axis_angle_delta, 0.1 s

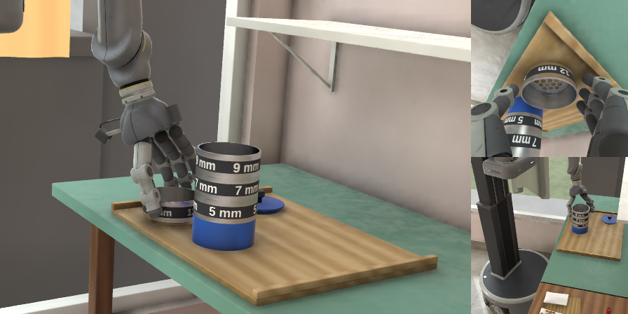R 440 220 52, 31 -24 -92, 62 79 0, 119, tips 0 -72 176, 30 69 178, 0 70 178, -30 70 178. Camera 96 -1085 427, 32 92 -22, 95 -32 7

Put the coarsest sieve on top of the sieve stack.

position: 0.1 0.0 -0.2; rotation: 0.79 -0.35 0.51 0.2; gripper: 11.9; thumb: 0.0 0.0 0.0; index: 0.0 0.0 0.0; middle: 0.0 0.0 0.0; ring: 0.0 0.0 0.0
